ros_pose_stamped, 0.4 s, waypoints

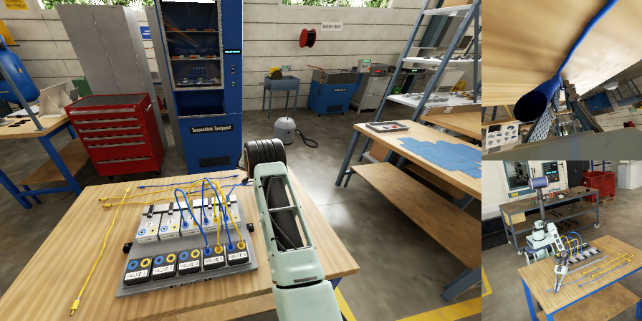R 762 -194 23, 40 -57 -72, 82 57 0, 12. Base. Head -12 33. Camera 7 117 670, 82 -17 -55, -20 -98 0
pose: {position: {x: 0.7618, y: -0.1936, z: 0.0229}, orientation: {x: 0.429, y: 0.820, z: -0.174, w: 0.335}}
gripper: {position: 0.0118}
base: {forward: 0.0000, left: 0.0000, turn_left: 0.000}
head: {pan: -0.202, tilt: 0.584}

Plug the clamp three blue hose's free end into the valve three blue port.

pose: {position: {x: 0.7652, y: -0.1986, z: 0.0219}, orientation: {x: 0.430, y: 0.820, z: -0.174, w: 0.334}}
